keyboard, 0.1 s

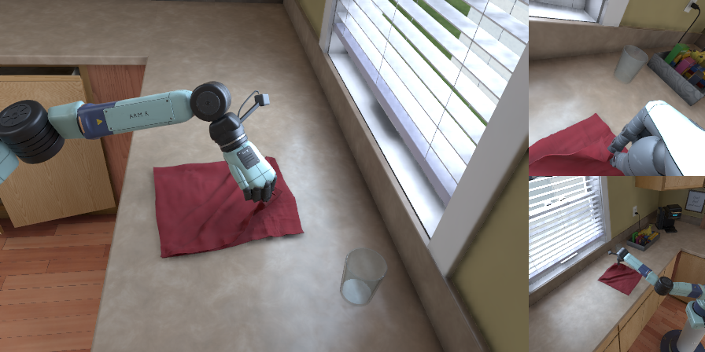R 41 626 663, 17 98 12, 61 -1 -79, 0, tips 9 44 124, 17 51 126, 7 45 63, -10 43 56, -22 42 51. Camera 1614, 4 65 76, 100 -7 0

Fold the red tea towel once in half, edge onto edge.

> d8 f9 s5 i2 e2 j1
